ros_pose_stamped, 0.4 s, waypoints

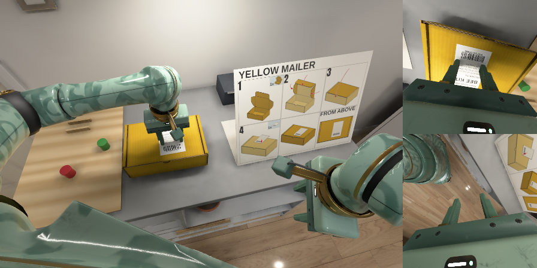R 304 -125 178, 15 3 -99, 98 14 16, 46. L 405 221 91, 0 1 -100, -53 85 1, 46. Base. Head 20 54. Camera 133 25 568, 55 20 -81, 34 -94 0
right_pose: {position: {x: 0.3042, y: -0.1250, z: 0.1777}, orientation: {x: 0.653, y: 0.753, z: 0.063, w: 0.048}}
right_gripper: {position: 0.0458}
left_pose: {position: {x: 0.4050, y: 0.2214, z: 0.0907}, orientation: {x: -0.274, y: 0.962, z: 0.004, w: 0.001}}
left_gripper: {position: 0.0461}
base: {forward: 0.0000, left: 0.0000, turn_left: 0.000}
head: {pan: 0.351, tilt: 0.949}

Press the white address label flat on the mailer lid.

right_pose: {position: {x: 0.3037, y: -0.1250, z: 0.1771}, orientation: {x: 0.653, y: 0.753, z: 0.062, w: 0.049}}
left_pose: {position: {x: 0.4070, y: 0.2231, z: 0.0852}, orientation: {x: -0.275, y: 0.961, z: 0.003, w: 0.005}}
base: {forward: 0.0001, left: 0.0002, turn_left: -0.001}
head: {pan: 0.349, tilt: 0.948}
